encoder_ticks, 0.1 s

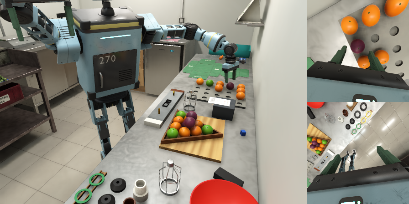R joints -39 147 74 47 109 -113 14, 529 -373 517, 9 0 -100, 0 -100 0, 110. L joints 64 90 -71 72 93 -64 -19, 342 727 84, 13 8 -99, -1 -100 -9, 66. Torso joints 504. Base. Camera 1134 -448 608, -73 49 -47, 56 83 0
1608,3717,2891,2585,3289,764,2202,110,2779,3070,1235,2863,3111,1318,1828,66,504,0,0,2048

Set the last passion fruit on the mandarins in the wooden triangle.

1608,3717,2891,2585,3289,764,2202,110,2779,3068,1235,2863,3108,1319,1831,66,504,0,0,2048
